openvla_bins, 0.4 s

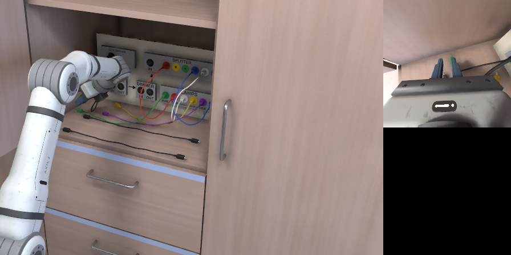R -382 -93 1547, -66 40 64, 54 -34 77, 20. Base. Camera 655, 5 -90 -43

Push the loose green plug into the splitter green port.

131 130 140 128 120 122 46 128 128 128
